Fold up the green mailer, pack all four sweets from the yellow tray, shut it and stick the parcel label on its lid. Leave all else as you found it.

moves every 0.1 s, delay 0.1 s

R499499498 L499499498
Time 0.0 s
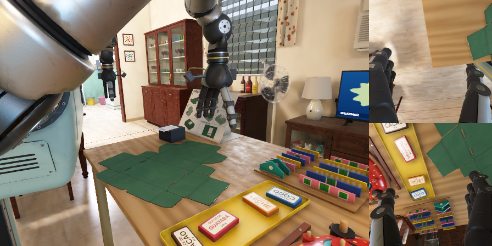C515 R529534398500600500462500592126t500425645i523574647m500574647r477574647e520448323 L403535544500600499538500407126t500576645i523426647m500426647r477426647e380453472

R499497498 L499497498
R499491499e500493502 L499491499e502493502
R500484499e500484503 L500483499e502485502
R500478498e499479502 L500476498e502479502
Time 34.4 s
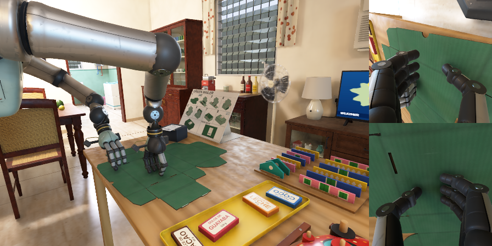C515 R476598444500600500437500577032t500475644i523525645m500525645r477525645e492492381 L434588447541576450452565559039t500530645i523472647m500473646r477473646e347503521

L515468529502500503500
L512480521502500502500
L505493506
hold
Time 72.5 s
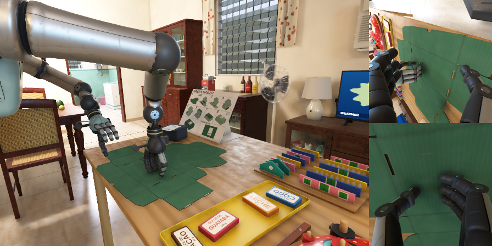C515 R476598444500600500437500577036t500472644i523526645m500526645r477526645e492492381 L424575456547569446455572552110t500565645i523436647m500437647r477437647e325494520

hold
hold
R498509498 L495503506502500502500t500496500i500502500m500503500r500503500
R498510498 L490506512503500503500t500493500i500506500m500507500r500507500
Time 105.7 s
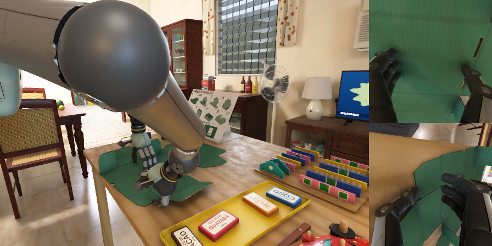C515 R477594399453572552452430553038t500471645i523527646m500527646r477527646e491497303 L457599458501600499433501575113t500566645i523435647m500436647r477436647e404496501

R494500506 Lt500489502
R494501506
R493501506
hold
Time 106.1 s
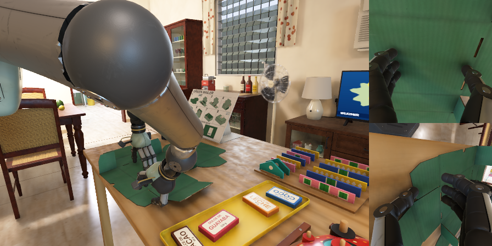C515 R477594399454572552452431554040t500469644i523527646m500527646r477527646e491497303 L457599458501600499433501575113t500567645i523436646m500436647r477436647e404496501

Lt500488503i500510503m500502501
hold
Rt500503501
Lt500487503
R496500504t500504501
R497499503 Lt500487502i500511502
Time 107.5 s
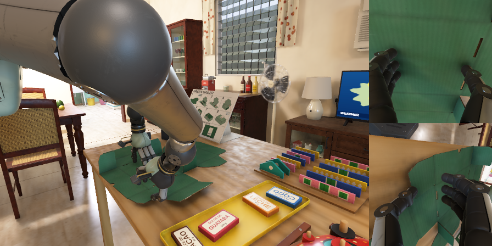C515 R476589400454573551452431554042t500468646i523527646m500527646r477527646e491495301 L456599459501600499433501575113t500566645i523435646m500436647r477436647e404496501

R493489507500499499500t500510498 Li500513503
R492490508498499498500 Lt500487503
R491490510496500496500t500510498
R490491511494500494500 Li500513502
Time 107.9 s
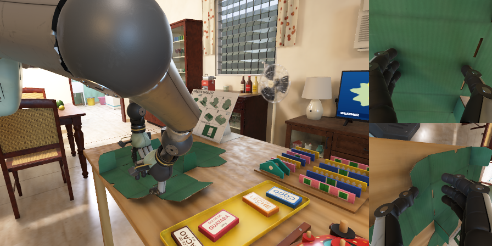C515 R475585401458577548449436557040t500470645i523527646m500527646r477527646e492493302 L456599458501600499433501575113t500566645i523435647m500436647r477436647e404496501

R489492512493499493500 Lt500486503
R489493512493499494500 Li500513502
R489494512494500495500
R491496510495500496500t500505499
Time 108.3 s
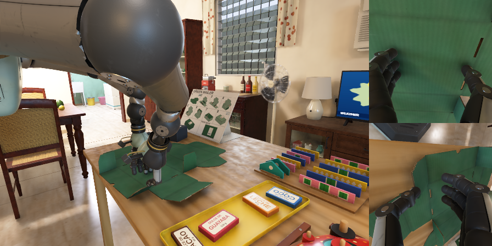C515 R472581404466586538443449564036t500474644i523527646m500527646r477527646e495492308 L457599458501600499433501575113t500566645i523436646m500436647r477436647e404496501

R493499507t500504500
R496501505500500500500t500502500
R497502503t500500501 Li500513503
Rt500499501
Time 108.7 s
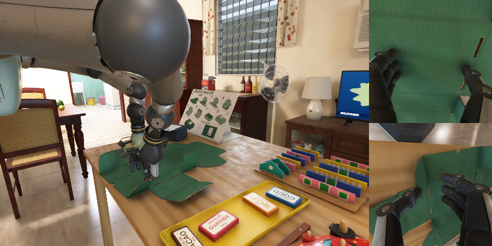C515 R471580406468588536442452565034t500476643i523527646m500527646r477527646e496492310 L456599458501600500433501575113t500566645i523436646m500436647r477436647e404496501

R498501502t500498502 Li500514503
R502495498t500497502
R506490493t500497501 Lm500503500
R513500487500500499500t500497500
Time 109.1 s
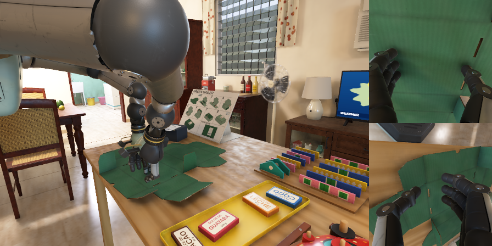C515 R472578404467587536442451565037t500473645i523527646m500527646r477527646e495491308 L456599459501600499433501575113t500566645i523435646m500436647r477436647e404496501

R516516483499500498500
R514530484496500497500e500504501 Lt500486503
R510536489494500495500 Lm500502501
R503531498495500495500
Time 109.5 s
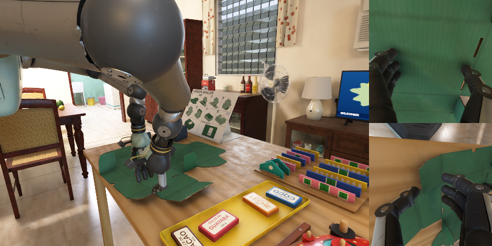C515 R479590398472590532439457567039t500471645i523527646m500527646r477527646e495492308 L456599458501600499433501575111t500566645i523435646m500437646r477436647e404496501

R495523504496500496500
R491513508495500495500 Li500515503
R488506511493500493500 Lm500501501
R486502514488500489500
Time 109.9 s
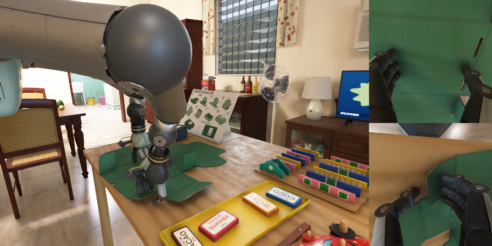C515 R476596400479595524437468570038t500471644i523527646m500527646r477527646e497496316 L456599458501600500433501575111t500566645i523435646m500437646r477436647e404496501

R486500516484500486500
R486495517484500485500e509497573
R486491516485500486500e504489576
R487489515489500489500e499484568
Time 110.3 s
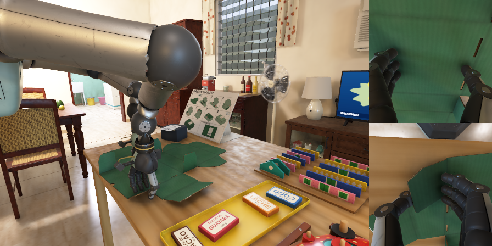C515 R470595406498600502433497574039t500470645i523527646m500527646r477527646e501495345 L456598459501600499433501575111t500566645i523436646m500437647r477436647e404496501

R487488515493500493500e497482552
R486487514500500500500e499486522 Lm500500501
R486487514507500507500 Lt500487503
R487488513514500514500 Li500515503
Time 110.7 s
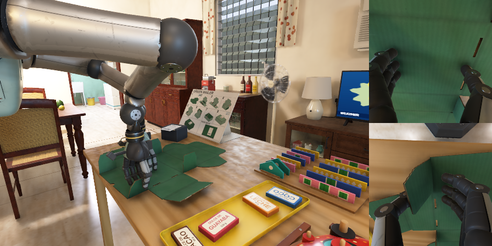C515 R464590413499600502433498575039t500470645i523527646m500527646r477527646e501489355 L456598459501600500433501575111t500565645i523436647m500436647r477436647e404496501

R487488513518500518500 Li500515503
R487490513521500520500 Lt500488502
R487494514522500520500t500501500
R488501514520500518500 Lt500488502
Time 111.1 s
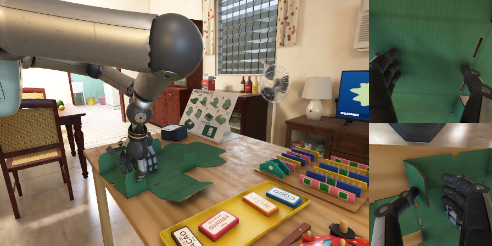C515 R458586419472591530439459568040t500469645i523527646m500527646r477527646e501494332 L456598459501600499433501575111t500566645i523436647m500437647r477436647e404496501

R490508513517500515500
R491513510513500511500 Lm500500499
R493514508509500508500t500502500
R494511505e498508500 Lt500489502
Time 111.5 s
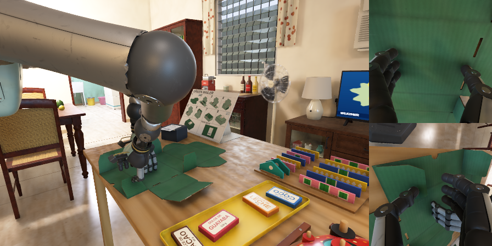C515 R455590424458578547448437557040t500470645i523527646m500527646r477527646e498502323 L456598459501600499433501575111t500566645i523436647m500437647r477436647e404496501

R496508503e500503503 Lm500499500
R498504502
R500500501
R503488501t500499500
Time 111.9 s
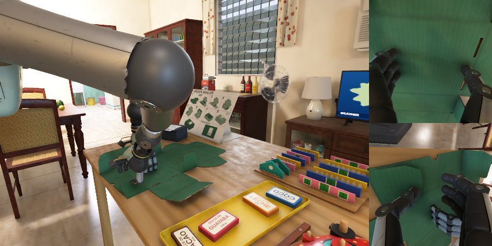C515 R454592425457577548448436557038t500472645i523527646m500527646r477527646e498503324 L456598458501600499433501575113t500566645i523437647m500436646r477436647e404496501

R510474503 Li500513502
R523467508499500499500t500498500
R532469511498500498500
R523480509498500499500 Li500513503
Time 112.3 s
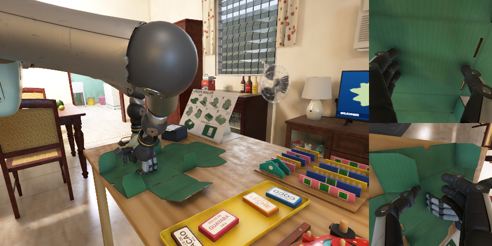C515 R463579427458578547447437557039t500471645i523527646m500527646r477527646e499496324 L456599458501600499433501575113t500566645i523437646m500436646r477436647e404496501

hold
hold
Lt500489503m500501500
hold
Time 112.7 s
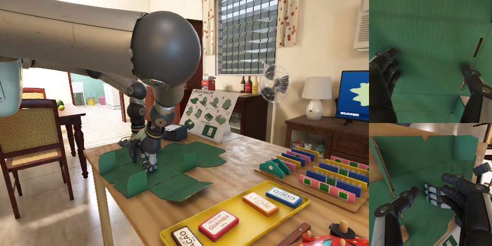C515 R465578428458578546447438558039t500470645i523527646m500527646r477527646e500495325 L456599458501600499433501575113t500566645i523436646m500436646r477436647e404496501

hold
R500501501
R500501502 Li500512503
hold
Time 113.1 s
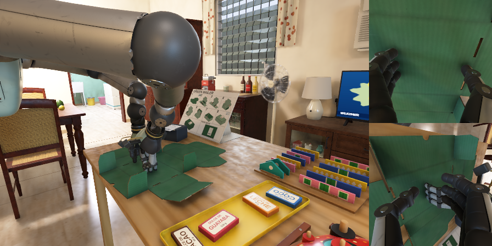C515 R465578428458578546447438558039t500470645i523527646m500527646r477527646e500495325 L456598458501600499433501575112t500566645i523437646m500436646r477436647e404496501

hold
hold
R498496493494502494500t500503500i500498500m500498500r500498500 L495514499500500500500
R496493485488504490500t500506499e504485508 L495514499500501500500
R494491482486505488500t500501500i500499500m500500501r500500501e505482514 L495514499501502500500
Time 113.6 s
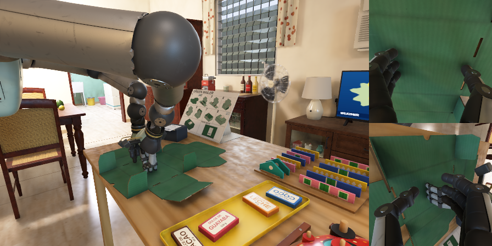C515 R465577426464583542446444563038t500471645i523527646m500527646r477527646e501492326 L457598458501600499434501575112t500566645i523437646m500436646r477436647e404496501

R494493482486504488500t500503499i500499500m500499500r500499500e505483519 L496514500501503500500t500489502i500511503
R494495482486503488500t500510497i500495499m500495499r500495499 L497514500501505500500
R493497482486503489500t500501500i500500501m500499500r500499500 L498514500501506500500t500490502
R492499483486502490500t500506499i500497500m500497500r500497500 L498514499501506500500i500511504
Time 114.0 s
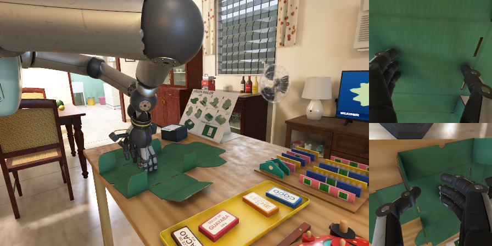C515 R462575417481595526442468575029t500477643i523524646m500524646r477524646e502485335 L457598459501600499435501576112t500566645i523437646m500436646r477436647e405496500

R492501484487501490500t500495502i500501501m500501501r500501501 L498514499501507500500m500499500
R492502486488500491500 L497514499501507500500
R492502487490500493500e498488534 L497514499501506500500i500510503
R493502488491500494500i500501500m500501500e497485532
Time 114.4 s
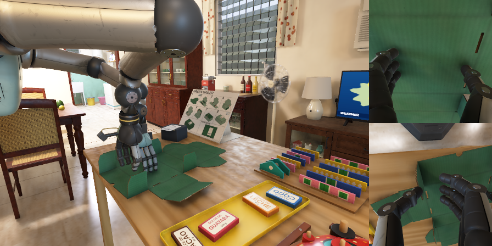C515 R459575410494600508441490580032t500475645i523524647m500524647r477524647e503481350 L458598459501600498438502579112t500566645i523437648m500436646r477436647e405496500

R495502491493500495500t500499500e497489525 Lt500491502i500509502
R497501495496500497500e497494517
hold
Li500508502
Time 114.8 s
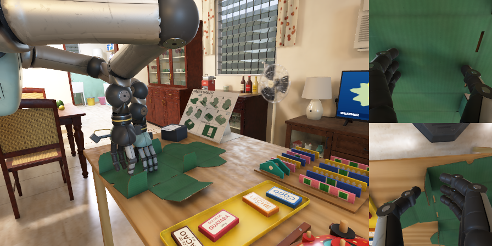C515 R457576407501600500441500580034t500473645i523525647m500525647r477525647e502478357 L458598459501600499439502579112t500566645i523437647m500436646r477436647e405496500

hold
R501502500500499500500
R507514500500494500500e501501498 Li500508501
R512526500500490501500e500507497 Li500507501e501508497
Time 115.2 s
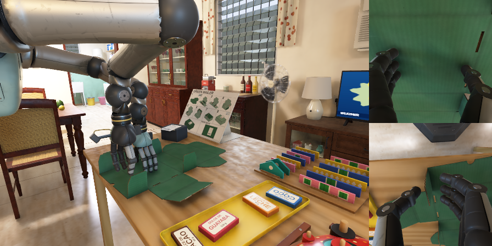C515 R458577407501600500439500579034t500473645i523525647m500525647r477525647e502478356 L458598459501600499439502579112t500566645i523437647m500436646r477436647e405496500

R509528501500493501500 L496514499501504500500t500492501
R504527500
R500523500 Li500507502m500501500
R499518501 Lt500492502
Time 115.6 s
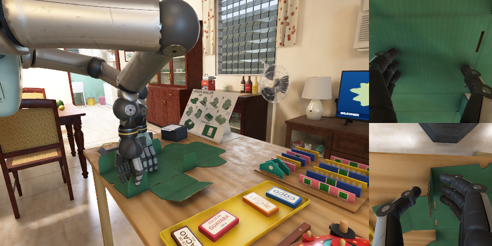C515 R461589407500600500433500574034t500473645i523525647m500525647r477525647e502485356 L458599459501600499439501579113t500566645i523437646m500435646r477436647e405496500

R500510501
Li500506502
hold
R499499500
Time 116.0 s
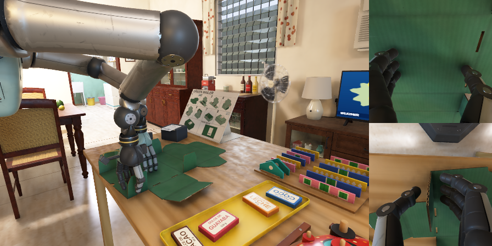C515 R461593407500600500433500574034t500473645i523525647m500525647r477525647e501487356 L458599459501600499439501579112t500566644i523437646m500436646r477436647e405496500

Rt500502500i500498500m500498500r500498500 Li500506503
Rt500505500i500495500m500495500r500494500
Rm500495500 Lt500492503
Rt500505500i500495500m500495500r500494500 Li500506502
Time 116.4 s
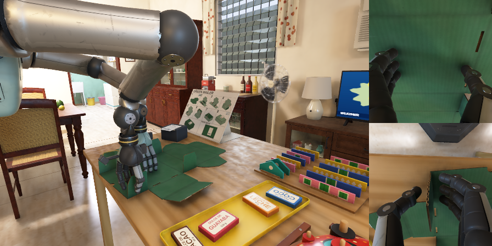C515 R461592407500600500433500574027t500477645i523522647m500522647r477521647e501487356 L458598459501600499439502579112t500566645i523437647m500436646r477436647e405496500

Rt500505500i500495500m500495500r500494500 Li500505502
Rt500505500i500495500m500495500r500494500
R500499501t500505500i500495500m500495500r500494500
Rt500505500i500495500m500495500r500494500
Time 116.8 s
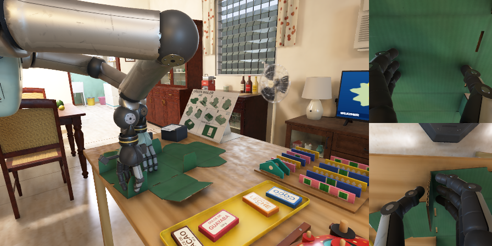C515 R461592407500600500433500574017t500482645i523516647m500516647r477514647e501487356 L458598459500600499439501579112t500565645i523437647m500436646r477436647e405496500

Rt500505500i500495500m500495500r500494500
R500500500t500505500i500495500m500495500r500494500 Li500504502
Rt500505500i500495500m500495500r500494500
Rt500505500i500495500m500495500r500495500 Lt500493501
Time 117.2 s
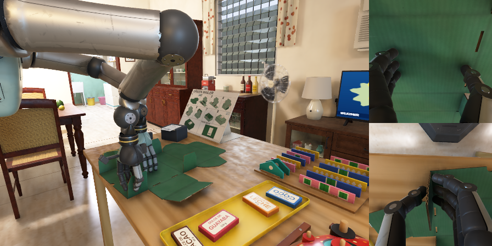C515 R461592407500600500433500574006t500487645i523511647m500511647r477508647e501486356 L458598459500600499439501579111t500565645i523437647m500436646r477436647e405496500

Rt500505500i500494500m500494500 Lt500494501i500504501
Rt500501500i500497500m500497500r500498499
R501498501499500501500t500504498i500499499m500499499r500495498
R503496503498500502500t500508496i500498498m500497498r500493497
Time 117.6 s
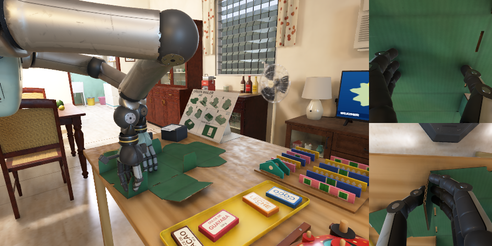C515 R461592407499600499433500574001t500488645i523507647m500507647r477507648e501486356 L458599459500600499439501579112t500566645i523437646m500436646r477436647e405496500

R505494505496500503500t500511494i500496497m500496497r500492496
R508491507495500505500t500510495 Lt500494502
R512489511494500506500t500510495m500495498r500491496 Li500503502
R515488514493500507500t500510496i500496499
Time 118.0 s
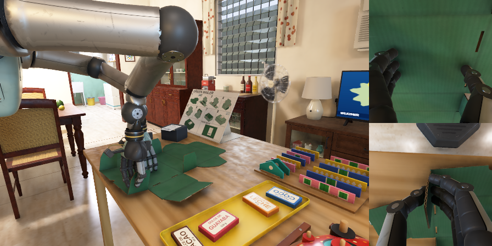C515 R464589409492599492433500574000t500490644i523507646m500507646r477506647e501484358 L458599459501600499439501580112t500566645i523437646m500436646r477436647e405496500

R518489517492500508500m500496499e496490517
R519492518492501508500e494487523
R520495519493501507500e493486528 Lt500495501
R521498520494500506500e491492529
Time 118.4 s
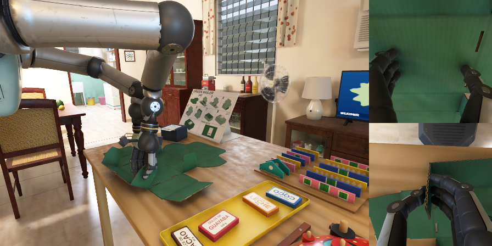C515 R470585415479596481433500574000t500490645i523507646m500506646r477505647e499479368 L458598459501600499439501580112t500566645i523436647m500436646r477436647e405496500

R520502519496500504500
R518505516
R516506513
R513507511 Li500503501
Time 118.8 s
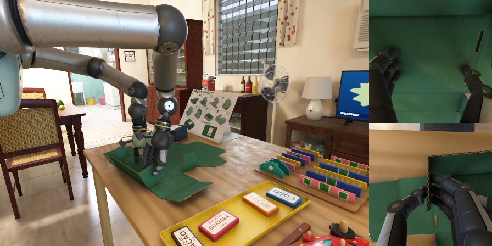C515 R477587422475594477433500574000t500490645i523507646m500506646r477505647e496480376 L458599459501600499440501580111t500565645i523436647m500436646r477436647e405496500

R511507509
R508506507
R505503504 Lt500496502
hold
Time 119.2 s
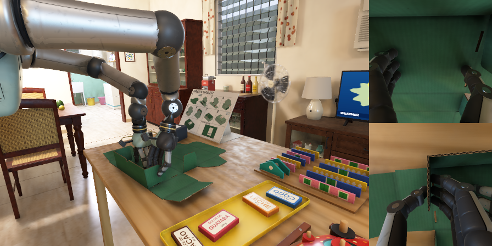C515 R480589424475594477433500574000t500490645i523507646m500506646r477505647e495482378 L458599459501600499440501580112t500566645i523436646m500436646r477436647e405496500

hold
hold
R503499501501500499500t500505498i500497499m500498499r500497499
Rt500501500i500499500m500499500r500499500 Li500502502r500499500
R504498502501500498500t500499500i500501500m500501500r500501500
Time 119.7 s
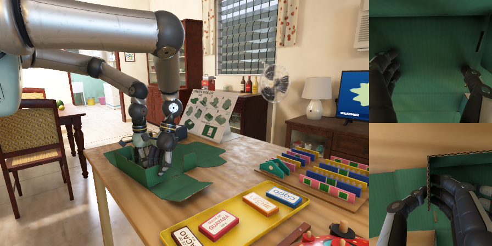C515 R480589424475594478433500574000t500489645i523508646m500507646r477505647e495481378 L458598459501600499440501580112t500566645i523437646m500436646r477436647e405496500

R504496503502500497500m500501500
R505490504505499495500t500499500i500501500m500502500r500501500 Lt500496501
R507483506508500492500i500502500r500502500 Li500501501
R512474512511500488500t500495500i500505500m500505500r500506500 Lr500501500
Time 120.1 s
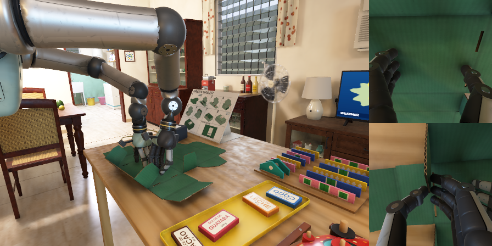C515 R482586426481597483432500574002t500488645i523509647m500508646r477506647e497477374 L458598459500600499440501580112t500566645i523436647m500436646r477435647e405496500

R517472517513500487500t500492500i500508500m500509500r500512500
R526479525510500490500t500489500i500511500m500512500r500514500e501483496
R533490531505500494500t500487500i500512500m500513500r500514500e493491516
R538498536501500498500t500491500r500510500
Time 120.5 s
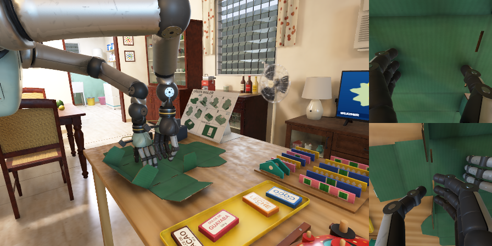C515 R492576435497600498433500574019t500480645i523517647m500517646r477517647e497470373 L458598459501600499440501580112t500566645i523436647m500436646r477436647e405496500

R540503538499500501500i500506500m500506500
R537509535498500502500 Li500501501
R531514530498500502500e470520549
R520522519497500503500e467527546 Lt500497501
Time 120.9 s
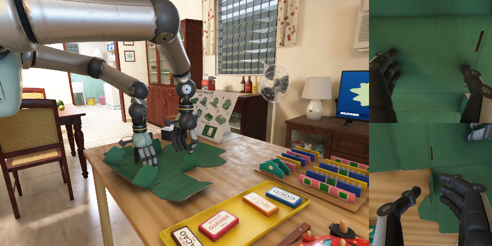C515 R508578450495600496433500574034t500473645i523525647m500525647r477525647e488477391 L458598459500600499440501580112t500566645i523436647m500436646r477436647e405496500

R511530510497500503500e466536539
R504532503497500503500e467541531
R502525501497500502500e470535524
R500514501e482520512
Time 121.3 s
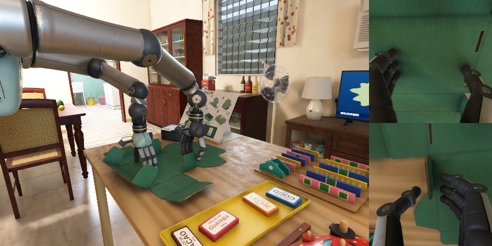C515 R513590454490599491433500574034t500473645i523525647m500525647r477525647e474491405 L458598459500600499440501580112t500566645i523436647m500436646r477436647e405496500

Re493508504
Li500501501
hold
hold
